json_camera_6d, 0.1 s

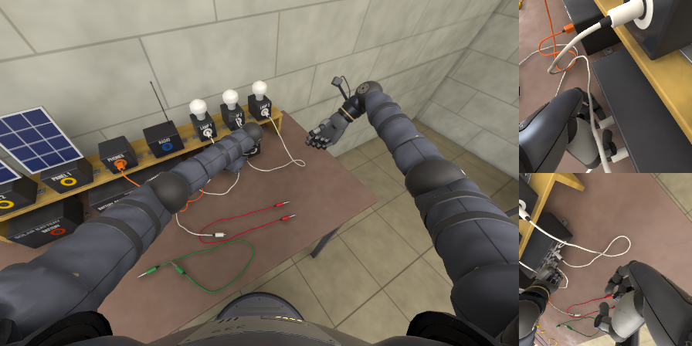R 156 -105 669, -84 54 -9, 9 31 95, 7, tips 17 31 106, 18 63 108, 7 44 74, -10 40 66, -21 39 60. L -96 -41 819, 11 18 98, 82 -57 1, 8, tips 17 -31 107, 18 -64 108, 7 -44 72, -10 -41 63, -22 -39 59. Base. Head 0 53. Camera 655, 0 -61 -80
{"right": {"position": [0.156, -0.105, 0.669], "rotation": [-0.536, -0.786, 0.308, 0.094, 0.307, 0.947], "gripper": 0.007, "thumb": [0.017, 0.031, 0.106], "index": [0.018, 0.063, 0.108], "middle": [0.007, 0.044, 0.074], "ring": [-0.010, 0.040, 0.066], "little": [-0.021, 0.039, 0.060]}, "left": {"position": [-0.096, -0.041, 0.819], "rotation": [-0.558, -0.803, 0.211, 0.822, -0.570, 0.007], "gripper": 0.008, "thumb": [0.017, -0.031, 0.107], "index": [0.018, -0.064, 0.108], "middle": [0.007, -0.044, 0.072], "ring": [-0.010, -0.041, 0.063], "little": [-0.022, -0.039, 0.059]}, "base": [0.000, 0.000, 0.000], "head": [0.000, 0.920]}

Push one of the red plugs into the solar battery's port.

{"right": {"position": [0.156, -0.105, 0.669], "rotation": [-0.536, -0.786, 0.308, 0.094, 0.307, 0.947], "gripper": 0.007, "thumb": [0.018, 0.031, 0.106], "index": [0.018, 0.062, 0.108], "middle": [0.007, 0.044, 0.073], "ring": [-0.010, 0.040, 0.066], "little": [-0.021, 0.039, 0.060]}, "left": {"position": [-0.089, -0.034, 0.806], "rotation": [-0.551, -0.806, 0.215, 0.826, -0.564, 0.003], "gripper": 0.007, "thumb": [0.018, -0.031, 0.107], "index": [0.017, -0.063, 0.108], "middle": [0.007, -0.044, 0.073], "ring": [-0.010, -0.041, 0.065], "little": [-0.021, -0.039, 0.059]}, "base": [0.000, 0.000, 0.000], "head": [0.000, 0.920]}
